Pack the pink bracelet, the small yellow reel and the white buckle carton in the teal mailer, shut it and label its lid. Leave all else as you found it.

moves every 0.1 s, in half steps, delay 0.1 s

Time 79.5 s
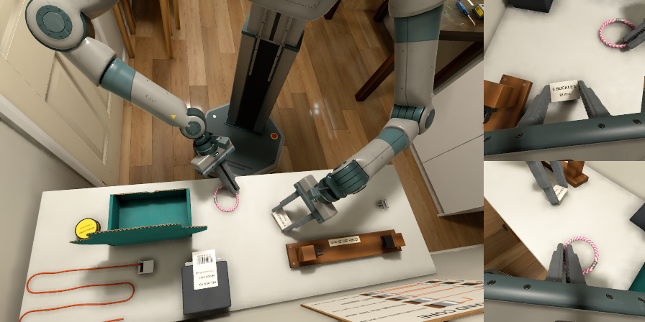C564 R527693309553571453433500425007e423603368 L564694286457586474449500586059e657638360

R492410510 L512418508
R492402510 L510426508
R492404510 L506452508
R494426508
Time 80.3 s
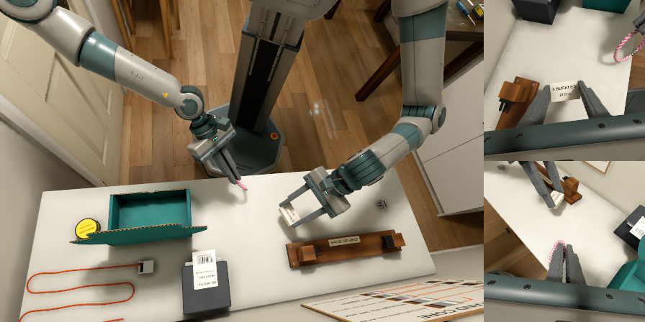C564 R525673310553571453433500425007e417588366 L566681288457586474449500586059e661634357

hold
hold
hold
hold
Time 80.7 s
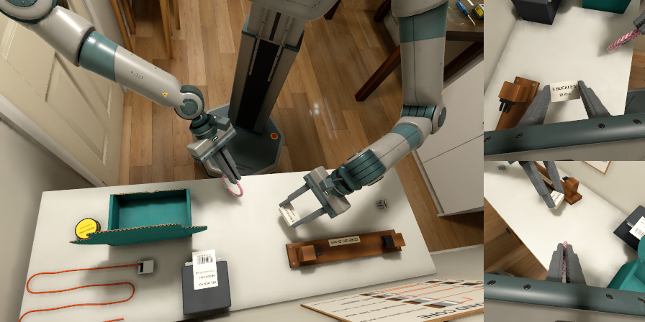C564 R525673310553571453433500425007e417588366 L566681288457586474449500586059e661634357

hold
hold
hold
hold
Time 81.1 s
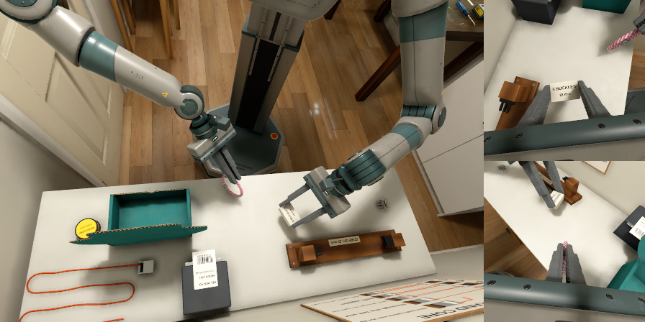C564 R525673310553571453433500425007e417588366 L566681288457586474449500586059e661634357

hold
hold
hold
hold
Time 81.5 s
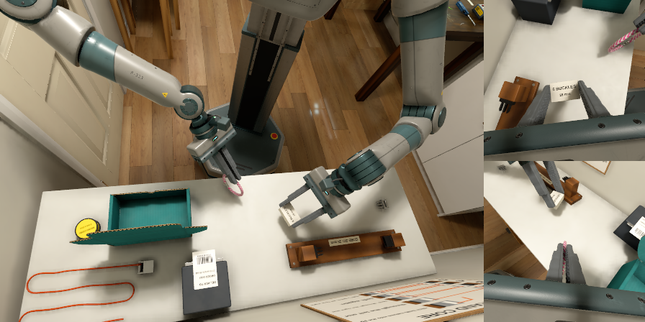C564 R525673310553571453433500425007e417588366 L566681288457586474449500586059e661634357

hold
hold
hold
hold
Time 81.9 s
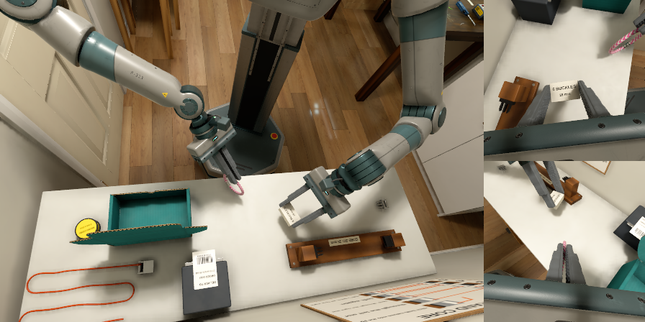C564 R525673310553571453433500425007e417588366 L566681288457586474449500586059e661634357

R484476493500508500500
R469450483500516500500
R447420470500526500500
R431402459500534500500
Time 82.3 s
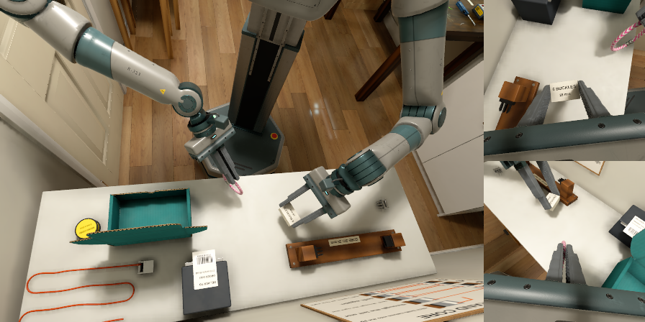C564 R523670309551571451431500428007e416587366 L566681288457586474449500586059e661634357

R418394455500540500500
R406396451500542500500
R392406450498546500500
R380420450500548500500
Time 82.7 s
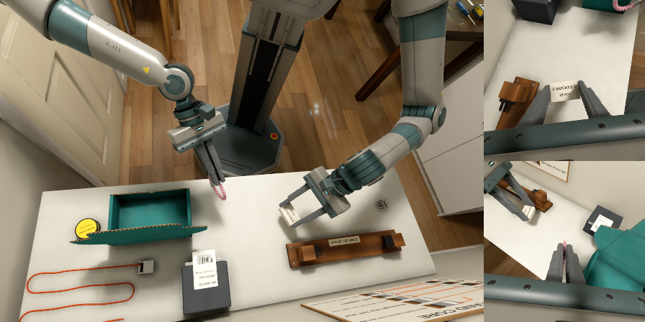C564 R509653301539571441417500445007e410577370 L566681288457586474449500586059e661634357

R370438451500550500500
R362456451500550500500
R358476453500548502500
R353494457498546502500
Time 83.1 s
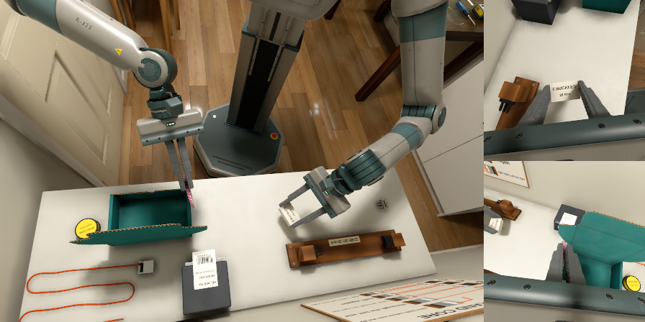C564 R489644293522571433405501469007e403570376 L566681288457586474449500586059e661634357

R353510461498546502500
R353526465498544500500
R357538467500542500500
R363550471500538500500
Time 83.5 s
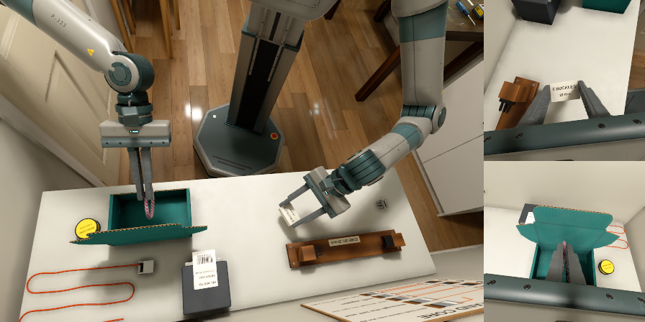C564 R466646286505571429400500493007e399571382 L566681288457586474449500586059e661634357

R387568474500532502500
R415582477500522502500
R449596480500514502500
R477600481
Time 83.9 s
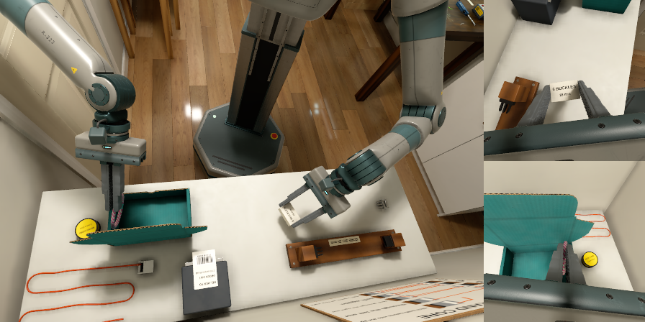C564 R449657282494571430400500509007e398576386 L566681288457587474449500586059e661634357

R503592484
R520580487
R538558491498500500500
R552542494
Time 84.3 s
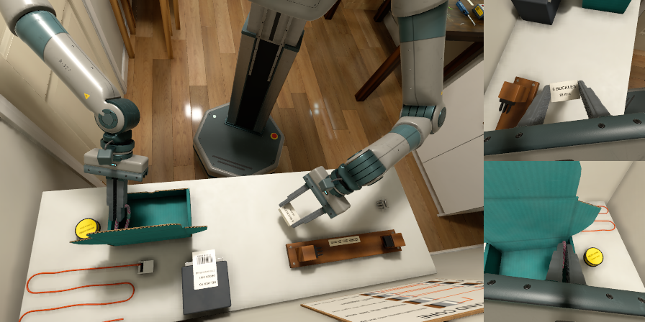C564 R448670279492571430401500511007e402585383 L566681288457587474449500586059e661634357

R558532496
R556532496
R552538496
R546542496
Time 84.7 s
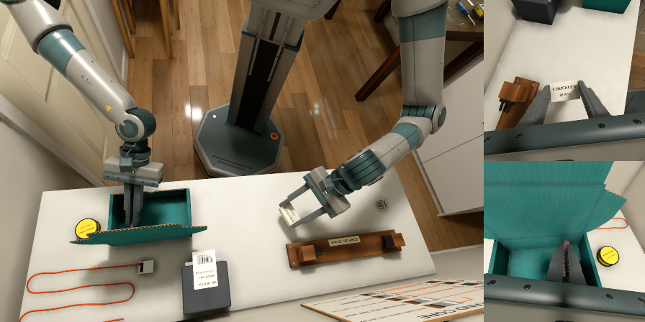C564 R456677278492571430401500511007e407591379 L566681288457586474449500586059e661634357

R540546497
R532550499
R524550501
R518550501
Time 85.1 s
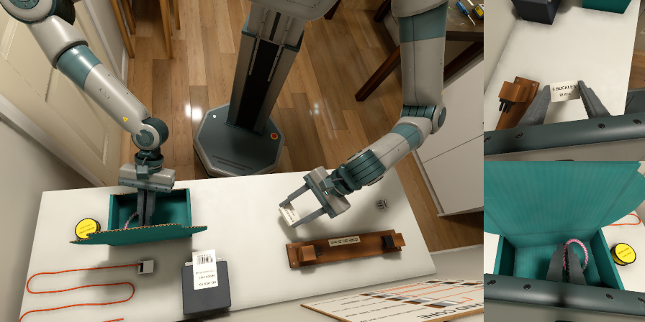C564 R463685277492571430401500511007e412598376 L566681288457587474449500586059e661634357

R514544501
R510538502
hold
R504512502500500500516
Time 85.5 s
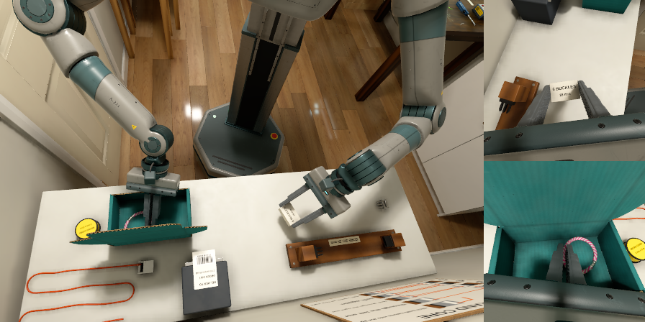C564 R465692277492571430401500511007e416603375 L566681288457586474449500586059e661634357

hold
hold
hold
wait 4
R500482506 L472500503500498500500
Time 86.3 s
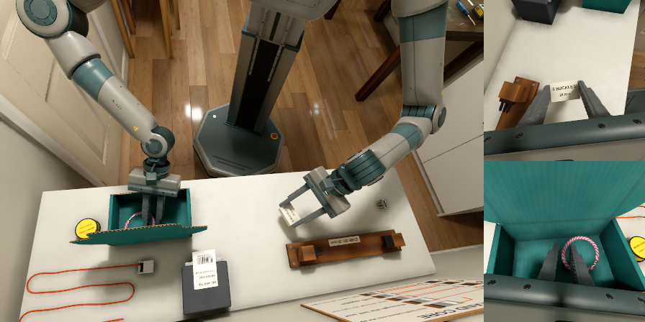C564 R466693277492571430401500511023e417604375 L566681288457586474449500586059e661634357

R502466512 L440504506500496500500
R501446522 L402502508500494500500
R501430532 L377494512
R500410544 L363480517500494500500
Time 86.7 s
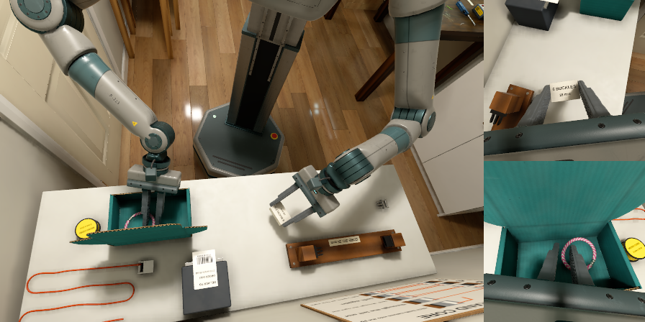C564 R466688279492571430401500511023e415602376 L556681288457586474447500585059e655637356

R492396554 L359466519498492500500
R468400545500492500500 L359458521e363532465
R435412526500486500516 L359452519498494500500e359524465
R404440502500480500500 L357452515500494500500
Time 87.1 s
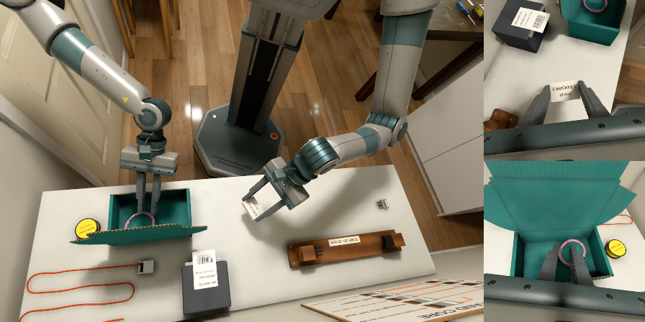C564 R463673285493570429400500510024e407594380 L534677291458586472444500583059e636643350

R384466488500476500520 L358454511500494500500
R374494487500476500500 L356460507500494500500
R372512495500478500513 L356468501500494500500
R372526505500482500500 L354478493500494500500e363474463
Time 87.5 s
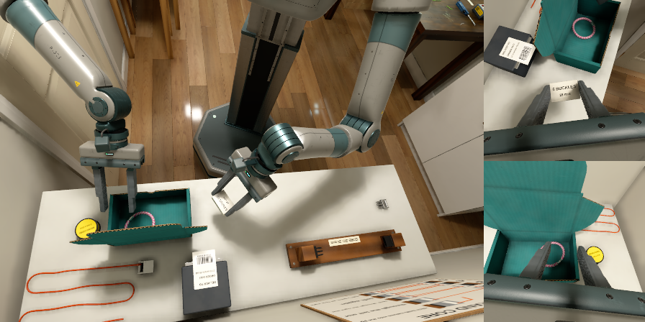C564 R446668284502571429400500497069e397583389 L511670292459587471442500581059e613645345

R375534511500482500520 L354488487e376458455
R389534512500484500500 L357502479498496502500e390440442
R410530511500488500500 L365516471498496502500e404428436
R440518508500492500500 L389542468498496502500e420442455
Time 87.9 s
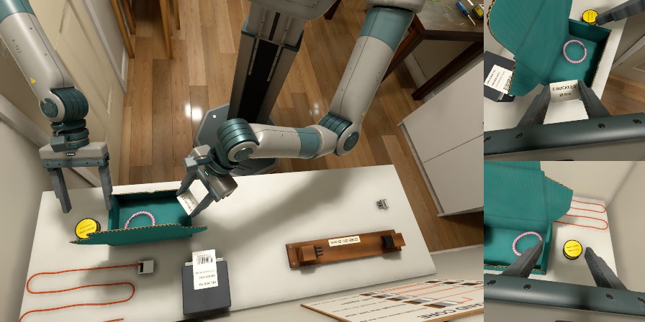C564 R426674285509571430401500488090e393578397 L488670290461587470439500579059e592639338

L417566471e437458472
L451588476500498502500e460476487
L475596481e476492499
L493586486
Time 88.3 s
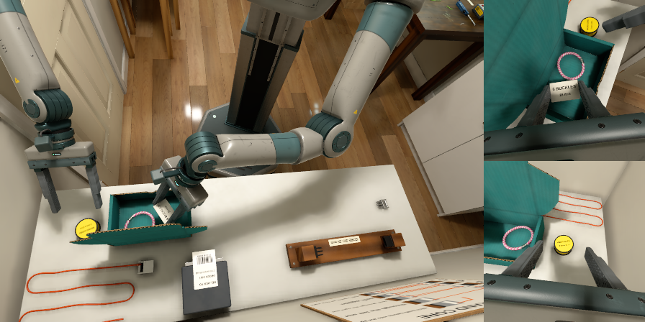C564 R420676286511571430401500485090e392576398 L474680285461587469438501578059e581631332

L500568492
L502550498
L504536500
hold
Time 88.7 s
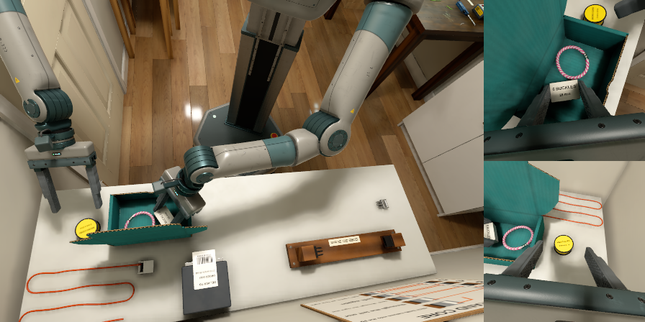C564 R420676286511571430401500485090e392576398 L473691284461587469438500578059e580632334

L504510502500500500512
hold
hold
hold
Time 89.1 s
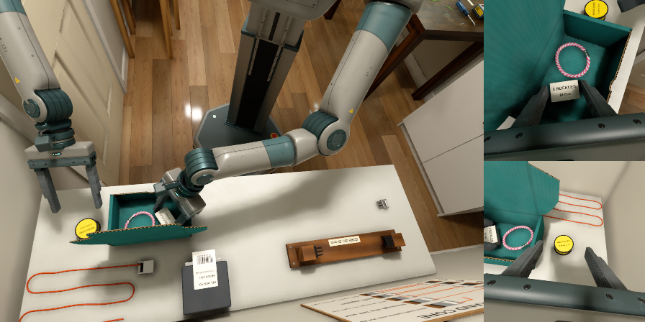C564 R420676286511571430401500485090e392576398 L473693284461587469438500578071e580633334

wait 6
R504498502 L504496500
R506498502
hold
hold
hold
hold
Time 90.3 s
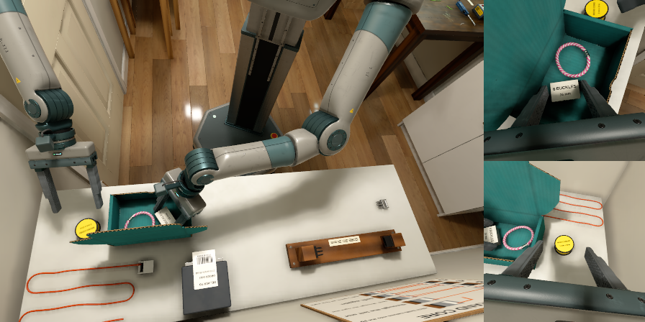C564 R421676286511571430401500485090e392576398 L473693284461587469438500578071e580633334

R504514490 L508484504
R507530476 L512470508
R509550460 L516450513
R510560452 L521434519
R510558452 L527416529
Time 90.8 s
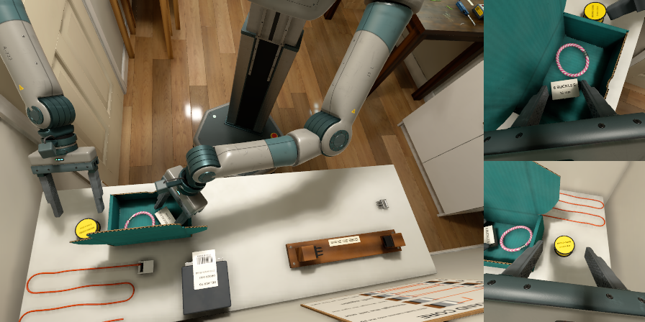C564 R421680283511571430401500485090e394579394 L474690284461587469438500578071e582633334

R510554458500500502494 L537402537
R507542466 L557406540
R507532476 L579424535500500500496
R505518484498502500500 L603452532
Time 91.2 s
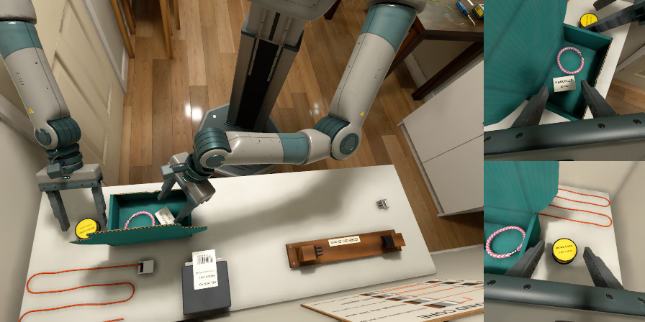C564 R422689275511571430401500485084e400586386 L479676289461586469438500578071e588632331

R504508492498502500464 L617474528502500500493
R502502498 L611488526
L593492525
L563496520
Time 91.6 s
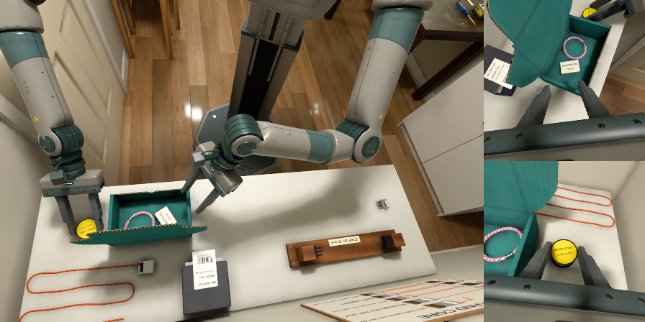C564 R423692273511570430401500485057e402589385 L496670293460586468438500578060e603633330

R502494502
R502472506
R500446512
R499424516
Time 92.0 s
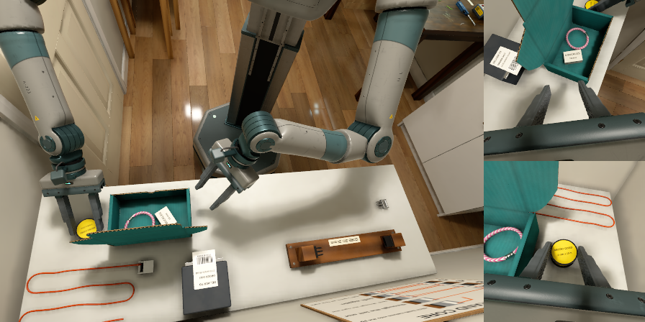C564 R423691273510570430401500486057e402589385 L503669296460586469438500578060e610634331

R501418518
R504436512
hold
hold
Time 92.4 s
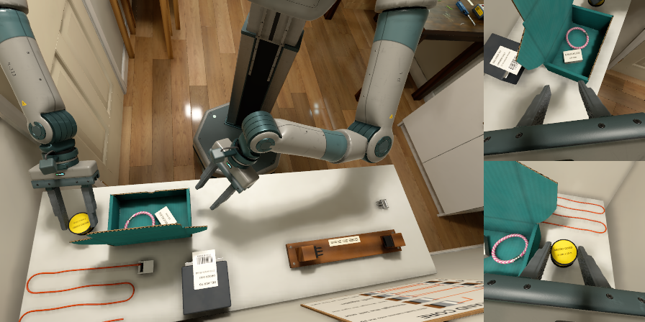C564 R422680276510570430401500486057e397579388 L503669296461587469438500578060e611634331

hold
R502496502
hold
hold
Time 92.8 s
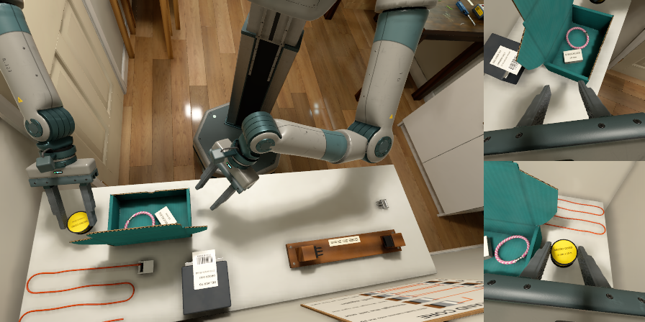C564 R422679276510570430401500485057e397578388 L503670296461587469438500578060e611634331

hold
R514474507500506500500 L528498505
R528452513500512500500 L554498508
R551426520500520500500 L586498513
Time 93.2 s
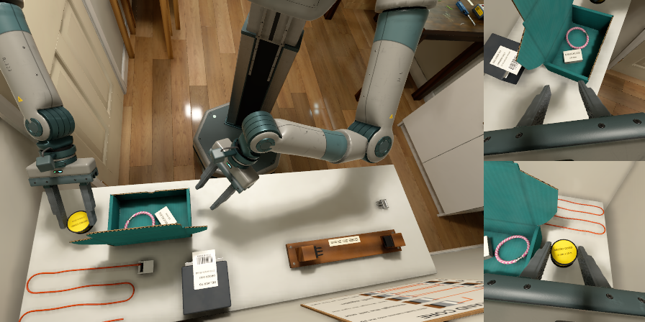C564 R423678276510570430401500486057e397578388 L504669296461587469438500578060e611634331

R577418525500524500500 L603498516
R601440522500526500500 L603498516
R620472514500524500500 L592500513
R630506507500522500500 L562500508
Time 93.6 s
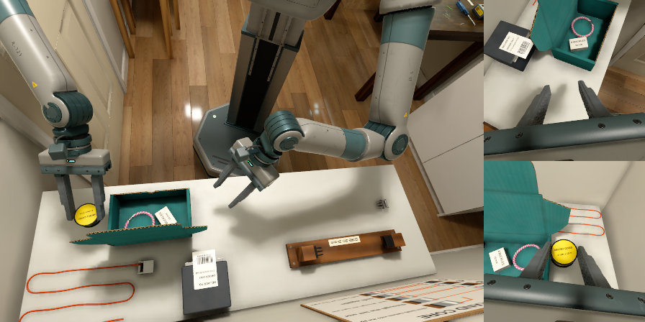C564 R432667279502571429400500498057e395576391 L518669298461586469438500578060e625633334

R626528503500522500500 L536500505
R602552496
R570572491498510500500
R538588487
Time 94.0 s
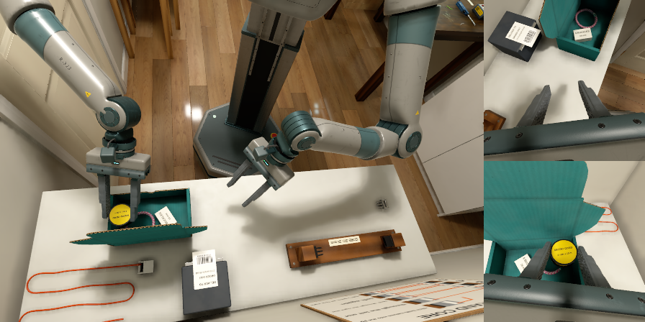C564 R452670279493571430400500510057e403585382 L525670299460586469438499578060e633633336

R519592487
R506580490
R502562494500500500500
R500544498
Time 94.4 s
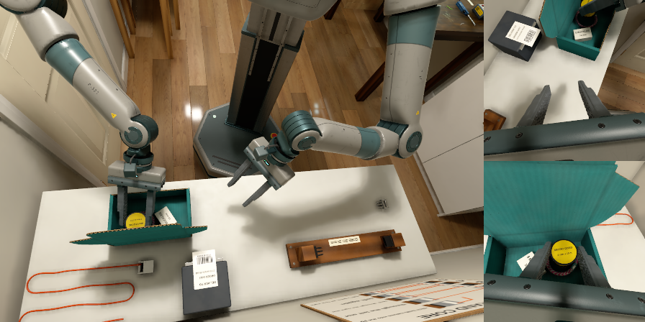C564 R456684277492571430401500512057e410596378 L526669299461587469438500578060e633633336

R502530502
R502518502
R502508502500500500512
R502502502
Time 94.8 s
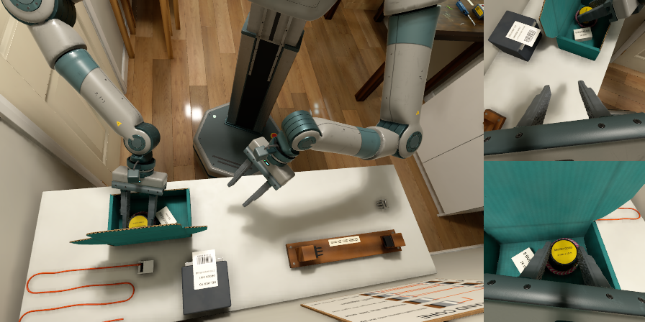C564 R456690277492571430401500512057e412599378 L526669299461587469438500578060e633633336

hold
hold
R500498502
hold
R500498502
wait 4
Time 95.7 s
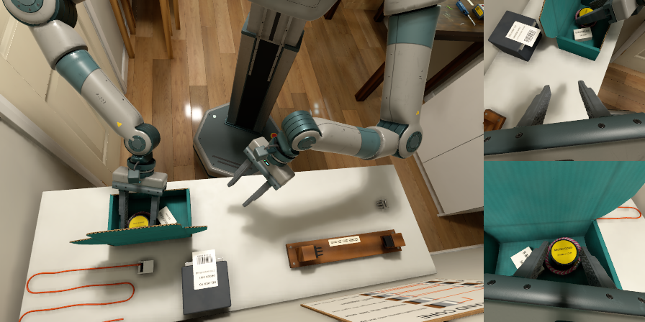C564 R456691277492571430401500512069e412600378 L526669299461587469438500578060e633633336

R500498502
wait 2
R500482506 L494486494500508498497
R501462514 L487472483500518498500
R503438524 L475452469500528496500
R503418536 L469442461502538494493
R500398552e455438524 L462434449502542494500
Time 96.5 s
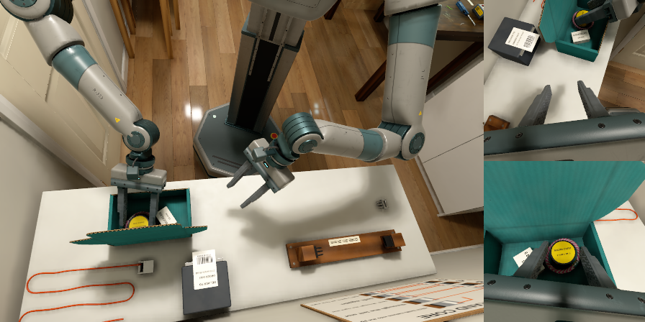C564 R456687278492571430401500512069e410597379 L524666296460587472444500583057e632630332

R494390562498500500500 L458434438504546494494
R484404551488494496500 L455438426504546494500
R477428533474488491500 L453442418502546494490
R467452515464484487500 L457450422502540494500
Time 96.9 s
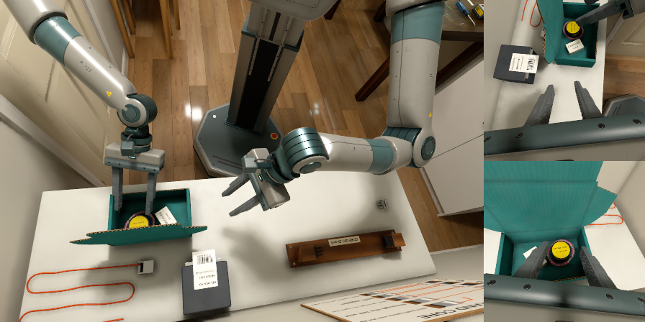C564 R456671286493569428401501511069e402588385 L518657287458589484465500594044e625619321

R464466507459480484495 L462460435502532496500
R460470501455478484500 L476474457500520498500
R458472502454478486500
R454468506458474492500 L498492494498504500500
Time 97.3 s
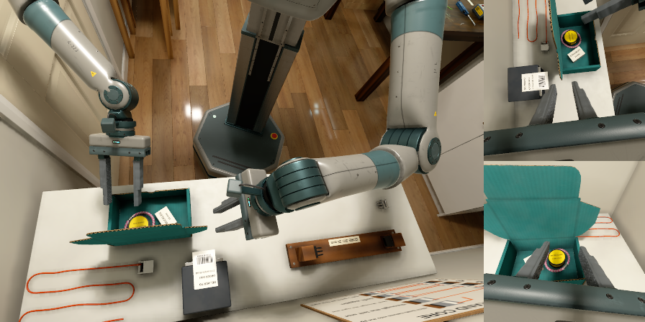C564 R450664287505554416401510501064e395591401 L511650276458591494484499599034e616609313

R450464510466470503494 L502496500
R446460512471466515500
R445454514477462521497
R450454512481464525500
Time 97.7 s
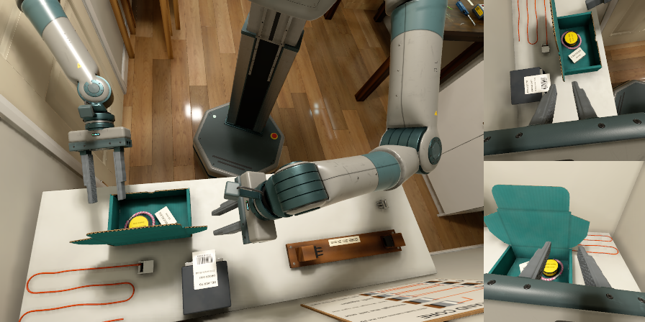C564 R442659288519536408402510484058e392596416 L510650275458591494486500599034e615608312

R456454508485466525500
R462462507491468528497
R472468503499468532500
R478472499505468534500
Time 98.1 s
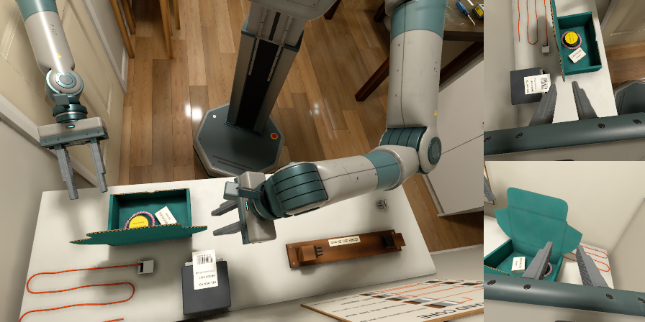C564 R435652289532531411407494464052e392600426 L510650275458591494486500599034e615608312

R484474493509468536500
R486476491513468538496
R486476491515468539500
R488476490515468539500
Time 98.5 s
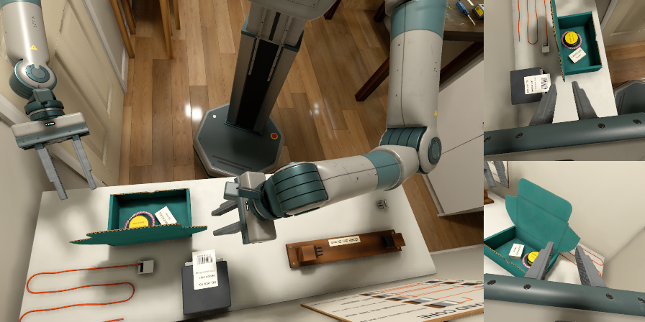C564 R431649288541541418417479448048e390594424 L510650275458591494485500599034e615608312

R490478488515468539500
R495480484515468539496
R497484480517468537500
R501486476521468535500
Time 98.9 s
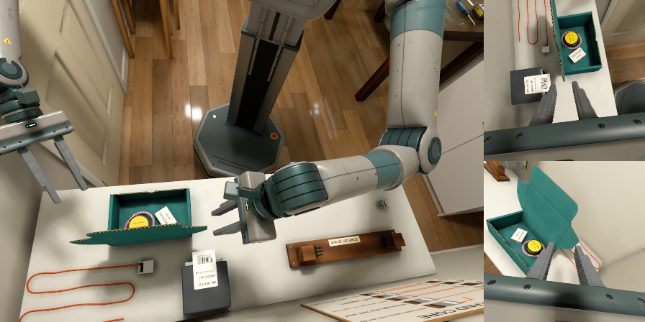C564 R430646287544554428431469435044e389586416 L510650275458591494485500599034e615608312

R505488472525466533500
R509490468527466531500
R511492464527468531500
R515496465527468531496
